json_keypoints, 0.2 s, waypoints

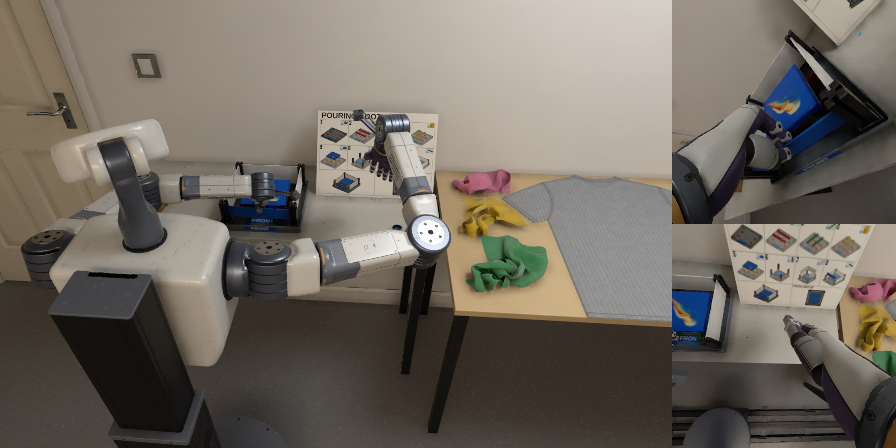R 541 -391 1054, -24 48 -84, 85 -31 -42, 28, tips 55 104 74, 26 141 101, 4 153 102, -18 145 98, -40 123 85. L 611 -60 882, 8 30 -95, -99 -9 -11, 0, tips 14 -39 124, 24 -51 126, 5 -53 125, -10 -43 56, -22 -41 51. Base. Camera -581 -413 1846, 76 7 -65, 8 -100 -1
{"right": {"points": [569.6, -448.9, 1154.8, 520.0, -383.5, 1064.0, 561.3, -398.5, 1043.6], "thumb": [55.2, 103.6, 74.2], "index": [26.3, 140.6, 100.6], "middle": [4.1, 153.5, 102.0], "ring": [-18.0, 145.1, 97.8], "little": [-39.5, 122.5, 84.9]}, "left": {"points": [601.6, -95.9, 995.7, 600.8, -61.0, 880.5, 620.6, -59.3, 882.6], "thumb": [14.2, -39.2, 124.4], "index": [23.8, -51.4, 125.8], "middle": [5.3, -53.3, 124.8], "ring": [-10.0, -43.2, 56.3], "little": [-21.7, -41.4, 51.0]}, "base": [0.0, 0.0, 0.000]}

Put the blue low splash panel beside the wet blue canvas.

{"right": {"points": [569.8, -448.9, 1154.9, 520.2, -383.5, 1064.1, 561.5, -398.5, 1043.7], "index": [27.0, 143.3, 97.1], "middle": [4.1, 152.6, 102.8], "ring": [-18.1, 145.2, 97.9]}, "left": {"points": [601.6, -95.9, 989.7, 600.8, -61.0, 874.5, 620.6, -59.3, 876.6], "thumb": [18.1, -57.3, 117.4], "index": [21.2, -41.5, 121.9], "middle": [5.4, -44.9, 120.4], "ring": [-10.3, -42.6, 56.0], "little": [-21.1, -40.8, 51.4]}}
